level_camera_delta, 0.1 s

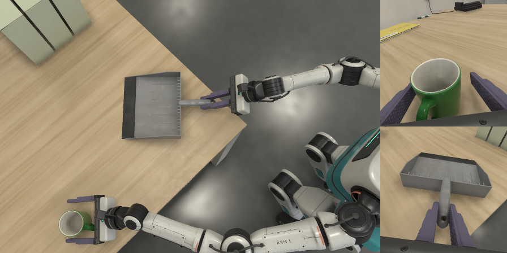R 49 1104 375, -81 59 0, 0 0 100, 21. L -392 1100 -32, -89 45 -5, -6 0 100, 112. Camera 1148, 0 97 25, 100 0 0

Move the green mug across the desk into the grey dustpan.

R500501500500500500479 L498501500500500500486
